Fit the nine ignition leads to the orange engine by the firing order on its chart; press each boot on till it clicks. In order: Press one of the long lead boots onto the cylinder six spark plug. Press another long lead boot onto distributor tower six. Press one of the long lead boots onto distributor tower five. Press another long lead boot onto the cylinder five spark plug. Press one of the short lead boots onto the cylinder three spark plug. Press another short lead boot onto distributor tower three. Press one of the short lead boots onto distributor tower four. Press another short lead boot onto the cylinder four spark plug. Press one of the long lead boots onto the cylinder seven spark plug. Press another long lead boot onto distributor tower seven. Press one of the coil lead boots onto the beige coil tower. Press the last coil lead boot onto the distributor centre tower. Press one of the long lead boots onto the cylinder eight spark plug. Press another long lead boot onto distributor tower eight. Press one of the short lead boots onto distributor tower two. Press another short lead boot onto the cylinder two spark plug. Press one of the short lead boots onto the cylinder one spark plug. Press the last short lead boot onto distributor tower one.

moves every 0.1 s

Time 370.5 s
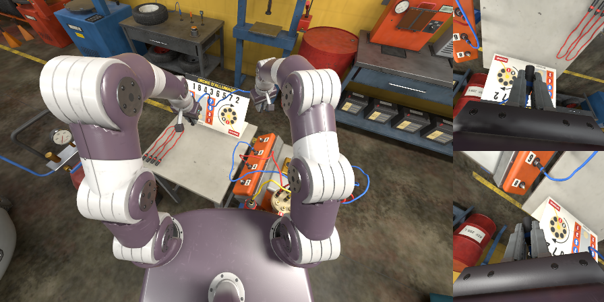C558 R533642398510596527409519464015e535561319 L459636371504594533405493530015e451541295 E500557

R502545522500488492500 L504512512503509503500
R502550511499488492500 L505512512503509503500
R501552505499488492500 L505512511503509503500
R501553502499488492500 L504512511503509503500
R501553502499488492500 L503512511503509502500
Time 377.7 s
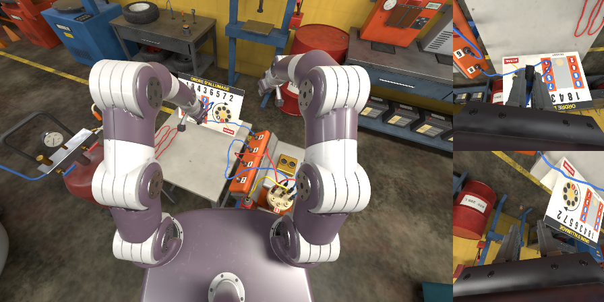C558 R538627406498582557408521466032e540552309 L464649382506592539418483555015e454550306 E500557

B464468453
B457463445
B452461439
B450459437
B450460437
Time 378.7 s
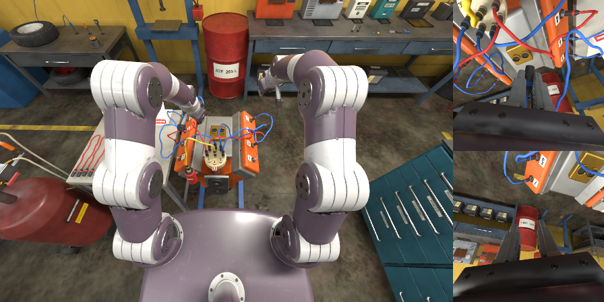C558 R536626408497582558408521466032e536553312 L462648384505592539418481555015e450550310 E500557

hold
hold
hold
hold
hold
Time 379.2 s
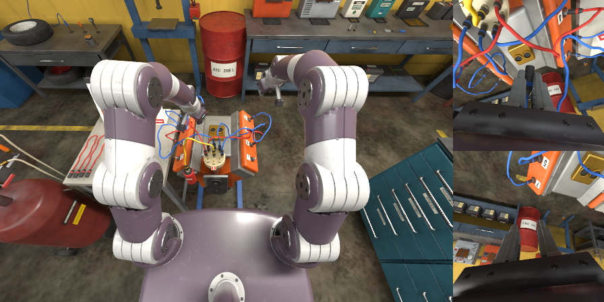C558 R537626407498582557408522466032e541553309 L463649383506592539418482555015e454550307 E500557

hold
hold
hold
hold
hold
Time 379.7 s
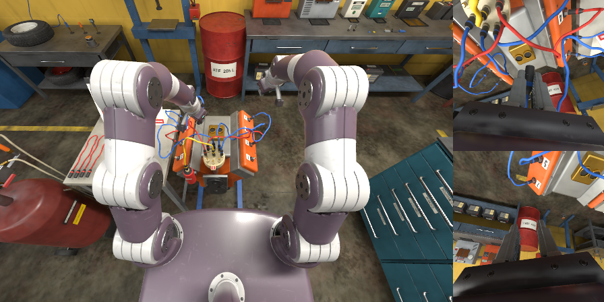C558 R537626407498582557408521466032e540553310 L463649383506592539418482555015e454550308 E500557

hold
R502498496 L501499496
R512498489502504501500 L502499489503497498500
R524498481505508503500 L503500481506494496500
R534497473507512504500 L504501474508492494500
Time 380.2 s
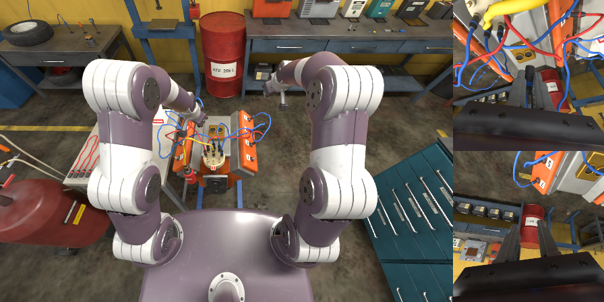C558 R544626402500579561405520474032e542550305 L464649378507589545415482549015e454548305 E500557

R541497467508514504500 L505501469509491493500
R544497466508516504500 L505501468510490492500
R545497466508516503500 L505503468510491490500
R545497467509516503500 L506507467509491489500
R546498467509517503500 L507511467508491488500
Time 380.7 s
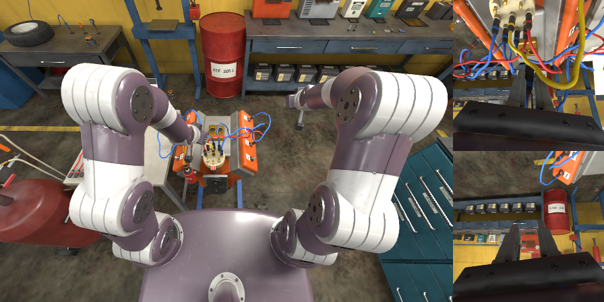C558 R566624386514568572401515505032e547544291 L467652362512578561405491530015e454544296 E500557

R547498467509517503500 L505518469506491488500
R547497467509517503500 L505525472505491488500
R546497467509517503500 L504533478505491489500
R545497467508517502500 L503538486505492492500
R543497468508517501500e506497489 L502540500504495499500
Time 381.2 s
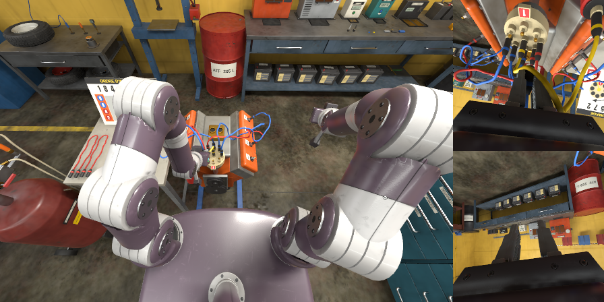C558 R589623369532557575407506536032e550542281 L469668351514570570401506514015e460556307 E500557

R541497470509517501500e507497493 L502539512502497506500
R535498476507514501500e507496498 L502532517
R526499482505510500500e506499499 L502522516
R514499489503506500500e503500499 L500511510501500501500
Re501501500
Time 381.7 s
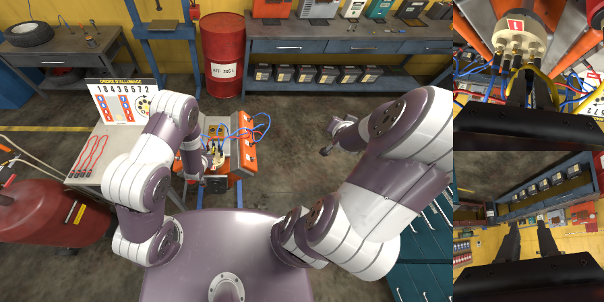C558 R603623359545550574415499552032e553541279 L470681357508569572401500512015e465572317 E500557

hold
L500499500500500500500
L500500501
Re497505495 Le499500495
L500503501
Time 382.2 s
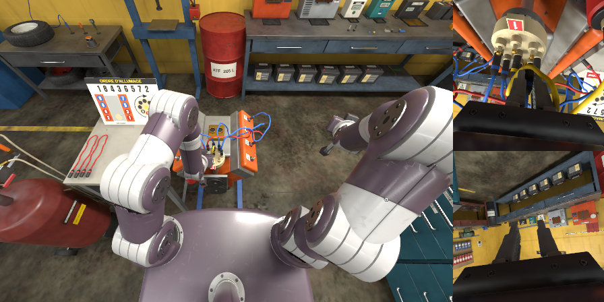C558 R603623359545550573415500553032e552541278 L470680358508569572401500512015e465571317 E500557

L499507501499500500500
L499508502
L500508502499500500500
L500508501
L500507500
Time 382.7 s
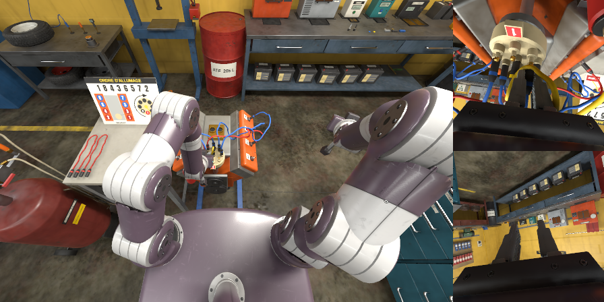C558 R603622359545550573415500553032e552541278 L470683358508570571401500511015e466573318 E500557

L499506500
hold
hold
L499502500
L499498500
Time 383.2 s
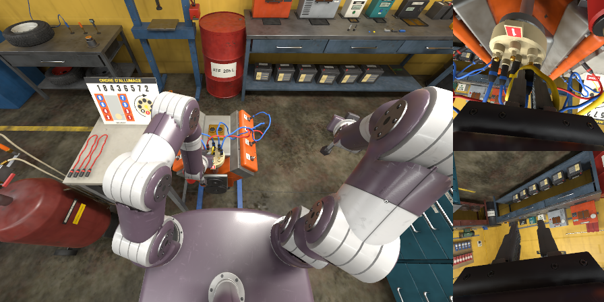C558 R603622359545550573415500553032e552541278 L470683358508570571401500511015e465573318 E500557

L499493500
L500489500
L500492499
hold
hold
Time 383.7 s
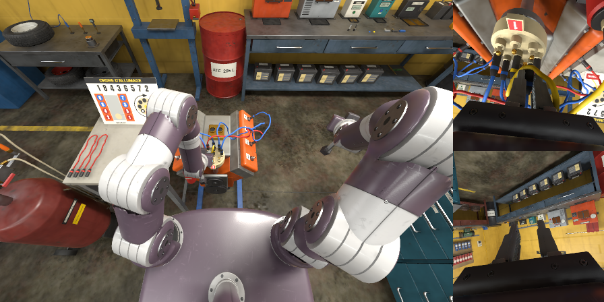C558 R603621359545550573415500553032e552541278 L470679358508570571401500511015e465570317 E500557

hold
L499506499499501500500
L499511498498501501500
L499512498
L499510499
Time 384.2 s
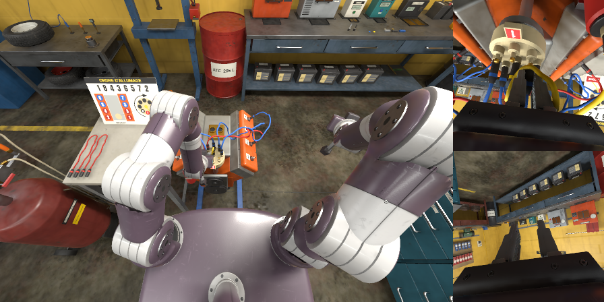C558 R603622359545550573415500553032e552541278 L470683358508572569401500512015e465572318 E500557

hold
L499502500
hold
hold
L499505500
L499510500
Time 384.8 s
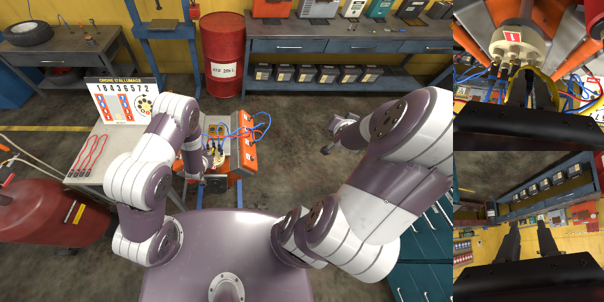C558 R603622359545550573415500553032e552541278 L470685358508571569401500512015e466574319 E500557

L499513500
L499514500
L499513500
hold
L499504500
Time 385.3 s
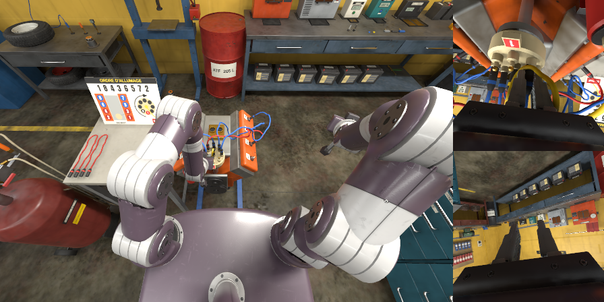C558 R603622359545550574415500553032e552541279 L470687358508570571401500512015e466578321 E500557

L499499500
L499498500
hold
hold
hold
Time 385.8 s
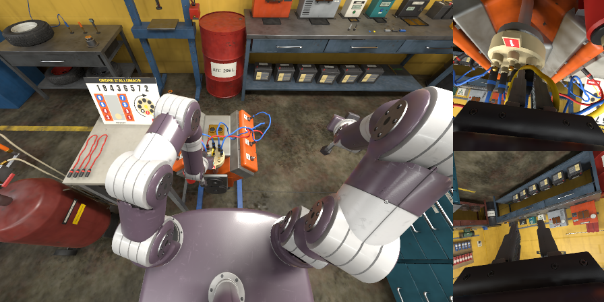C558 R603622359545551573415500553032e552541277 L470686357508572569401500512015e466576319 E500557

L499498500500500500510
hold
hold
hold
L499501498
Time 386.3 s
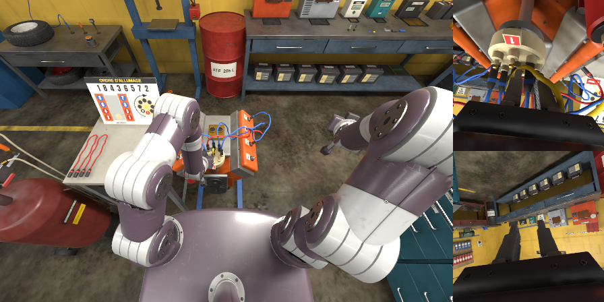C558 R603622359545550573415500553032e552541278 L470686358508572569401500512024e466575320 E500557

L498495493
L497487486
L497479479
L497473475
L496468472
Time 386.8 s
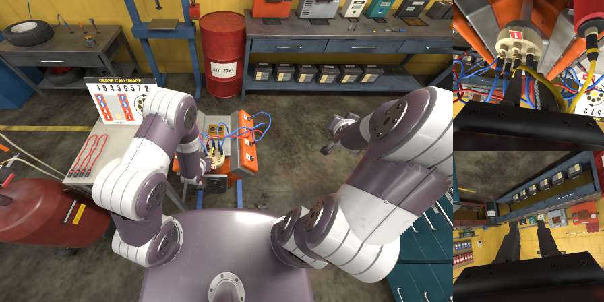C558 R603622359545550573415500553032e552541277 L469675349508572569401500512024e465567313 E500557

L496465470501500500506
L497458472502501499500e489462457
L497452476504502498500e480460443
L495448482509502496500e474465438
L491448489513500494500e473473443
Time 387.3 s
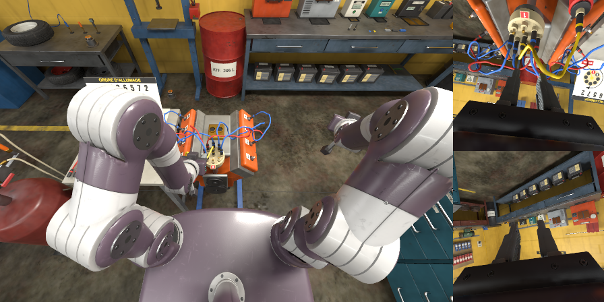C558 R603621359545551573415500553032e552540277 L467650338513564576401503514030e458547288 E500557

L479454502512494495500e475480453
L467463516509489497500e479486465
L458475527504486499500e485492483
L453484533501484501500e490495499
L451488535501484501500e493498510
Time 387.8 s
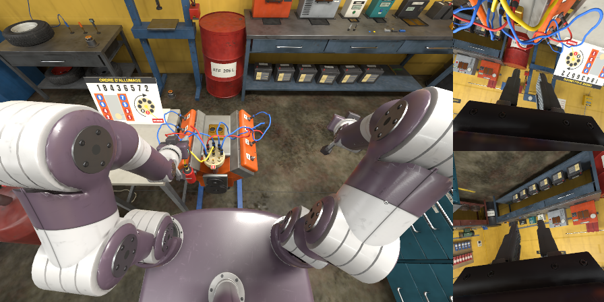C558 R603621359545550574415500553032e552541277 L448636349498555583400505494030e448541274 E500557

L451490534502485501500e492500515
L450489532502486501500e491501517
L449488529502487502500e489500518
L446487522502488502500e488500513
L443486514502488502500e487500507
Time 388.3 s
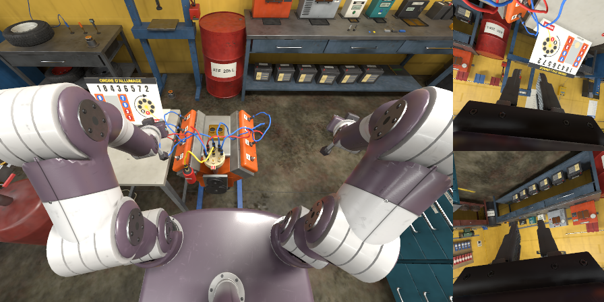C558 R603622359545550573415500553032e552541278 L422631364478552582404504472030e443541282 E500557

L442485504501487502500e488499500
L441484496501486503500
L442484488500486503500
L445485484500487502500
L455487486500489502500
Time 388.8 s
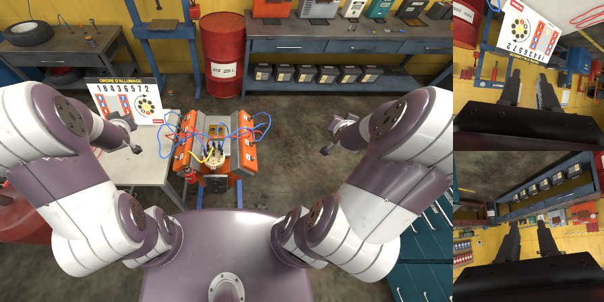C558 R603622359545550573415500553032e553541278 L393624361459551576412501452030e437540280 E500557

L466491488500492502500
L481494493500495501500
hold
hold
hold
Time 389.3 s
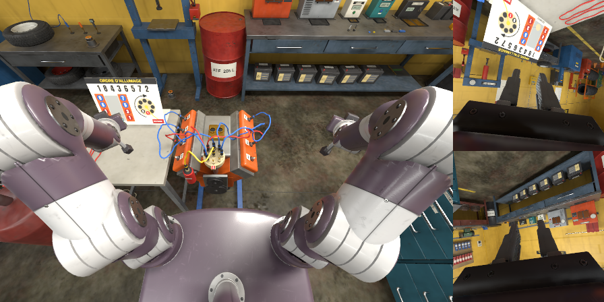C558 R603622359545550573415500553032e553541278 L386622359454550573415500447030e436540278 E500557

hold
hold
L499500498
hold
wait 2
B500502500
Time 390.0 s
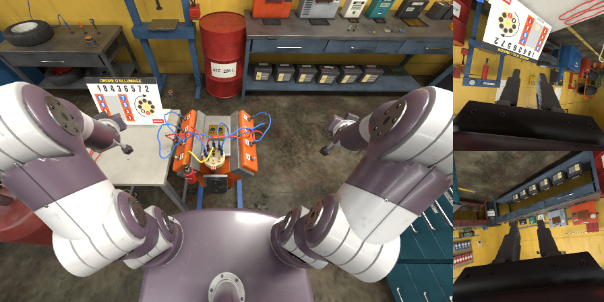C558 R603622359545550573415500553032e553541278 L386622359454550573415500447030e436540278 E500557

B501507500
B503515500
B504524499
B505532499
B507539499
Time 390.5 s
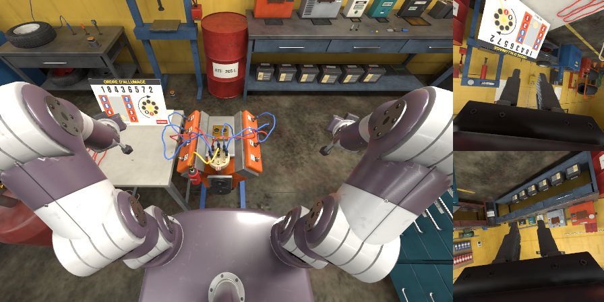C558 R602622359545551573415500553032e551541278 L385622359454550573415500447030e434540279 E500557

B508546499
B509552499
B510557499
B511562498
B512566498
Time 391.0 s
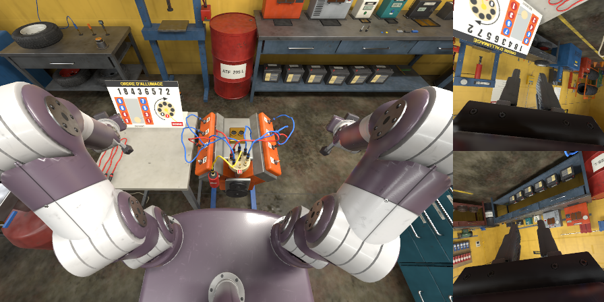C558 R603622359545550573415500553032e548541279 L386622359454550573415500447030e432540279 E500557

B512569498
B512570498
B512571498
B513571499
B513570499
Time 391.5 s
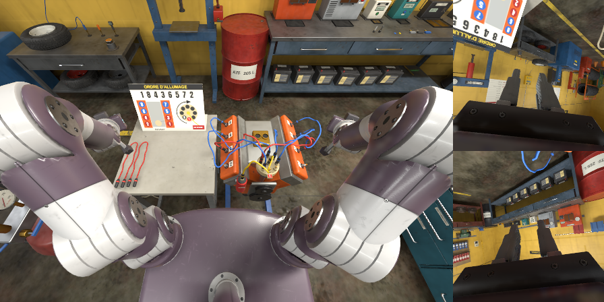C558 R603622359545550573415500553032e553541278 L386622359454550573415500447030e436540279 E500557

B512568498
B511565498
B510561499
B510556499
B509550499
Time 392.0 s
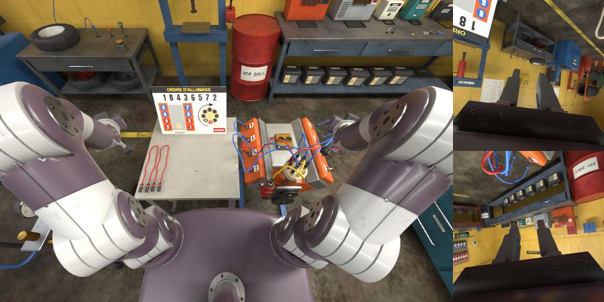C558 R603622359546550573415500553032e554541278 L386622359454550573415500447030e437540278 E500557

B508543499
B506536499
B505529499
B503521499
B502513500
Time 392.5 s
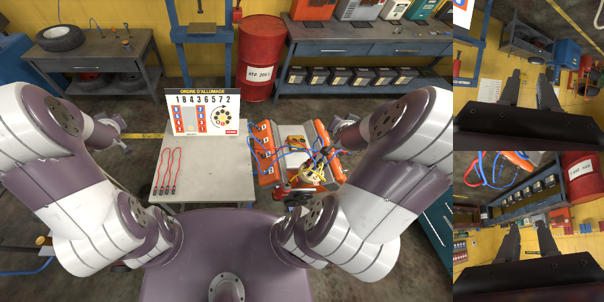C558 R603622359546550573415500553032e553541278 L386622359454550573415500447030e437540278 E500557

hold
hold
hold
hold
hold
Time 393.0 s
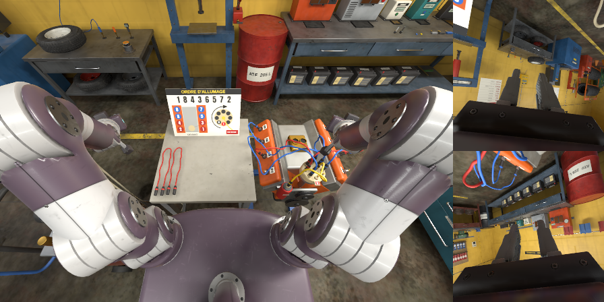C558 R603622359545551573415500553032e552541278 L386622359454550573415500447030e436540278 E500557

hold
hold
hold
hold
L506508497496501498526
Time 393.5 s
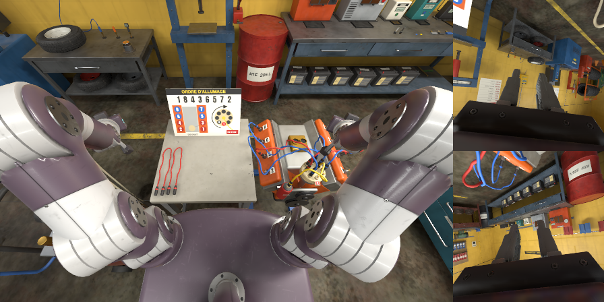C558 R603622359545550573415500553032e553541278 L386622359454550573415500447030e436540278 E500557

L512519495491503496500
L517528493487504495500
L519532492485505494500
L521533491484506493500
L521532490483506492500
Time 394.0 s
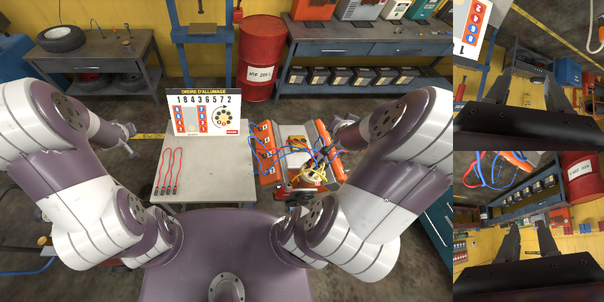C558 R603622359545550573415500553032e553541278 L394636355465570562411497454056e435541282 E500557

L521532490483506493500
L521532490483506493500
L521531491484506493500
L520530491484506493500
L521530491483507493500
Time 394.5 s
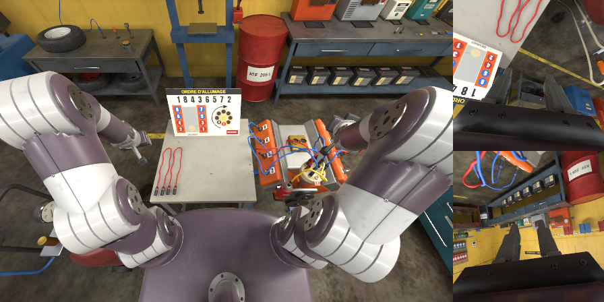C558 R603622359545550573415500553032e553541278 L405654350481589541406496465056e433545291 E500557

Re500501500 L521530490483507494500e495510526
L521529490484507494500
L520529489484507494500
L520529489484507494500
L519528489484507494500
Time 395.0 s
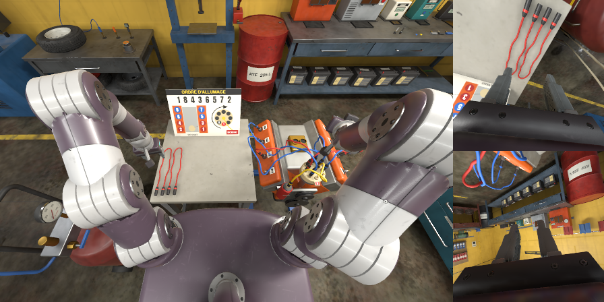C558 R603623359545550573415500553032e553542278 L416670345495599513402498478056e431553305 E500557

L518528489484507494500
L516529489484506494500
L514531489483506494500
L512532488483505495500
L509534488484505495500
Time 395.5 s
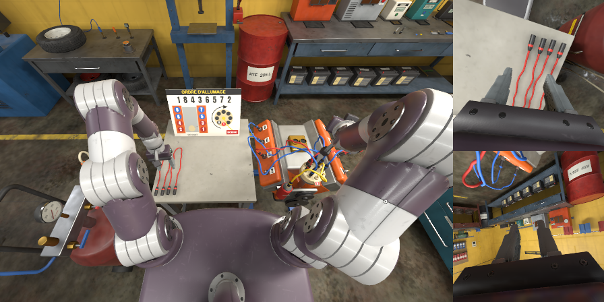C558 R603623359545550573415500553032e552542278 L424686340505598482401503489056e430568320 E500557

L506536488484505496500
L502538488485506500500
L500538489488507505500
L500533491493505505500
L500526493496502502500
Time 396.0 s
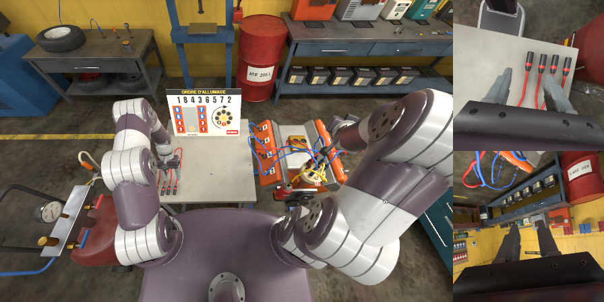C558 R603623359545550573415500553032e552542277 L425706334501590457400500499056e431590332 E500557

L500515496
hold
hold
hold
L500499499
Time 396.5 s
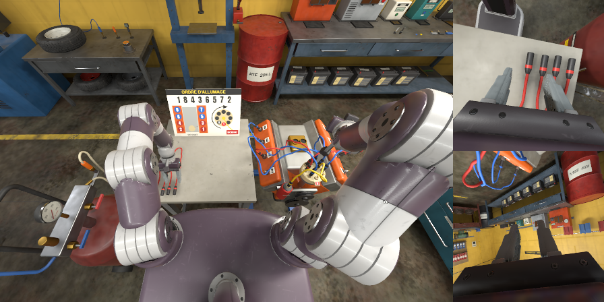C558 R603623359545550573415500553032e552542277 L425710333501590456400500499056e431594333 E500557

hold
Re498504497 L499505495500500500469
L499515488
L499521484501500500500
L500521485
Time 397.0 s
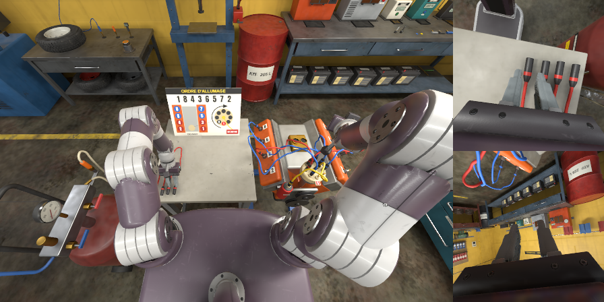C558 R603621359545550573415500553032e552541276 L425715329501590457400500499025e430597333 E500557

L500519488
L500516491
L500511494
hold
hold
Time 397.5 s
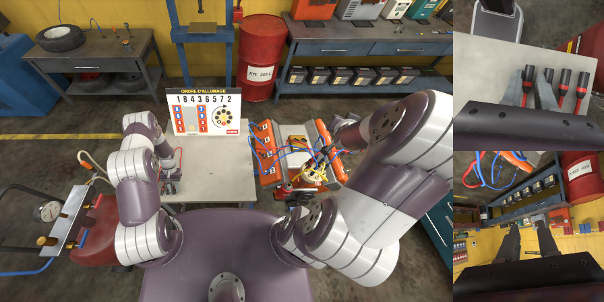C558 R603621359545550573415500553032e552541276 L425722326501590457400500499025e429603333 E500557

hold
L500500499500500501475
hold
hold
hold
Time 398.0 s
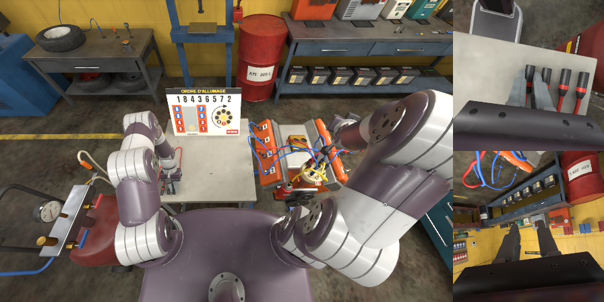C558 R603621359545550573415500553032e552541277 L425722326500590457400499499015e430603333 E500557

hold
hold
R493500499500498500518 L500485501
R485501500500497500500 L500471503501500500500
R479502501500495500500 L500462505502501499500
R474503501500494500500 L501459507503502499500
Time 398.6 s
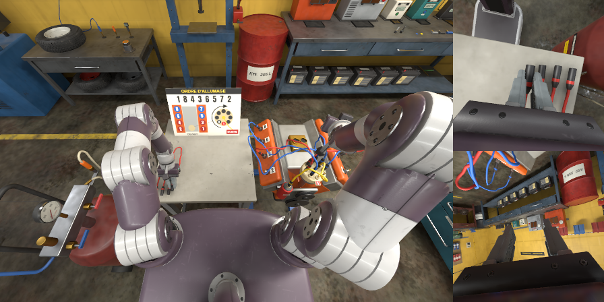C558 R596622360542551576412500548050e550541276 L425710328500591459400500500015e430593331 E500557

R471504502499493501500 L501456513509504500500
R469503503499492501500 L502454519514506500500
R468503502500491501500 L503454521516508499500
R467504502500491500500 L503455522517509499500
R467504502499491500500 L502455522517509500500
